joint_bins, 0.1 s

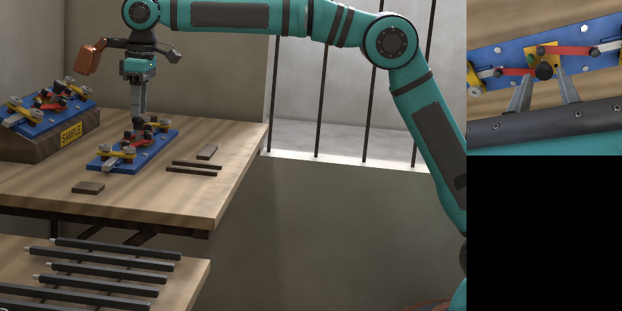R joints -13 27 65 0 88 7, 902 194 97, 0 0 -100, -11 99 0, 37. Camera 250 1839 447, 24 -94 -24, -96 -26 7

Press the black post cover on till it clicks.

128 128 128 128 128 128 0
